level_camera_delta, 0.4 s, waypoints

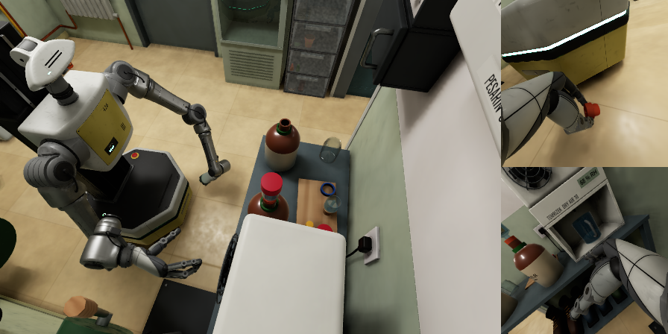R -206 745 188, 74 37 57, 60 3 -80, 104, tips 9 -10 133, 25 112 135, 7 113 135, -11 113 131. L -315 1410 790, -13 96 26, 89 -1 46, 14, tips 15 -30 134, 18 -73 135, 7 -48 73, -11 -44 64. Base. Camera 1474, -1 85 53, 100 2 0

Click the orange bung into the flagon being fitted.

R500500500500500500500 L516406487488499494486t503472490i503528490m500499495r500499497 B500500500
